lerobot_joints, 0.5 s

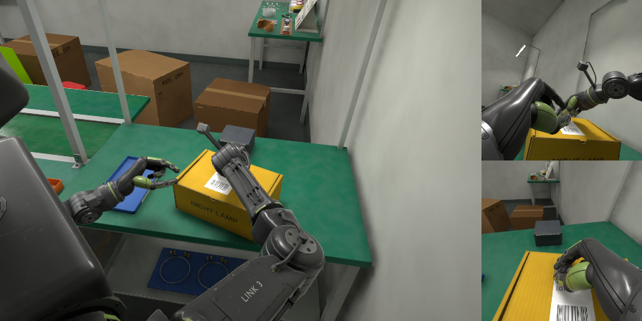R joints 70 -4 -85 68 36 -45 89, 543 235 134, -2 57 -82, 99 14 7, 3, tips 15 37 124, 23 56 126, 7 56 125, -10 40 66, -21 39 60. L joints -38 20 7 132 11 9 55, 370 226 189, 79 -57 -24, -56 -48 -68, 4, tips 15 -33 124, 16 -61 125, 7 -43 74, -10 -40 66, -22 -39 60. Torso joints 443. Base. Camera 77 -323 716, 55 57 -62, 74 -67 4
{"right_j1.pos": 70.0, "right_j2.pos": -4.1, "right_j3.pos": -85.2, "right_j4.pos": 68.3, "right_j5.pos": 36.3, "right_j6.pos": -44.6, "right_j7.pos": 89.2, "right_grip.pos": 4, "right_thumb_x.pos": 15.0, "right_thumb_y.pos": 37.4, "right_thumb_z.pos": 124.3, "right_index_x.pos": 23.4, "right_index_y.pos": 55.9, "right_index_z.pos": 125.8, "right_middle_x.pos": 6.6, "right_middle_y.pos": 55.9, "right_middle_z.pos": 125.0, "right_ring_x.pos": -9.9, "right_ring_y.pos": 40.0, "right_ring_z.pos": 66.2, "right_little_x.pos": -21.0, "right_little_y.pos": 39.4, "right_little_z.pos": 59.5, "left_j1.pos": -38.4, "left_j2.pos": 20.1, "left_j3.pos": 7.2, "left_j4.pos": 132.3, "left_j5.pos": 10.6, "left_j6.pos": 9.0, "left_j7.pos": 55.3, "left_grip.pos": 4, "left_thumb_x.pos": 14.9, "left_thumb_y.pos": -32.9, "left_thumb_z.pos": 124.4, "left_index_x.pos": 15.7, "left_index_y.pos": -60.9, "left_index_z.pos": 125.4, "left_middle_x.pos": 6.6, "left_middle_y.pos": -43.4, "left_middle_z.pos": 73.9, "left_ring_x.pos": -10.0, "left_ring_y.pos": -40.5, "left_ring_z.pos": 65.8, "left_little_x.pos": -21.6, "left_little_y.pos": -38.8, "left_little_z.pos": 59.7, "t1.pos": 442.6, "forward.pos": 0.0, "left.pos": 0.0, "turn_left.pos": 0.0}

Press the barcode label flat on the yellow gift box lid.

{"right_j1.pos": 69.9, "right_j2.pos": 2.2, "right_j3.pos": -84.8, "right_j4.pos": 71.6, "right_j5.pos": 38.9, "right_j6.pos": -42.7, "right_j7.pos": 86.1, "right_grip.pos": 4, "right_thumb_x.pos": 15.0, "right_thumb_y.pos": 37.5, "right_thumb_z.pos": 124.3, "right_index_x.pos": 23.5, "right_index_y.pos": 56.2, "right_index_z.pos": 125.7, "right_middle_x.pos": 6.3, "right_middle_y.pos": 56.1, "right_middle_z.pos": 125.0, "right_ring_x.pos": -9.9, "right_ring_y.pos": 39.8, "right_ring_z.pos": 66.4, "right_little_x.pos": -21.5, "right_little_y.pos": 39.4, "right_little_z.pos": 59.5, "left_j1.pos": -38.4, "left_j2.pos": 20.2, "left_j3.pos": 7.3, "left_j4.pos": 132.1, "left_j5.pos": 10.7, "left_j6.pos": 9.1, "left_j7.pos": 55.4, "left_grip.pos": 5, "left_thumb_x.pos": 14.8, "left_thumb_y.pos": -33.4, "left_thumb_z.pos": 124.5, "left_index_x.pos": 15.5, "left_index_y.pos": -60.1, "left_index_z.pos": 125.4, "left_middle_x.pos": 6.6, "left_middle_y.pos": -43.5, "left_middle_z.pos": 74.1, "left_ring_x.pos": -10.0, "left_ring_y.pos": -40.6, "left_ring_z.pos": 65.4, "left_little_x.pos": -21.4, "left_little_y.pos": -38.7, "left_little_z.pos": 59.7, "t1.pos": 442.7, "forward.pos": 0.1, "left.pos": -0.1, "turn_left.pos": 0.0}
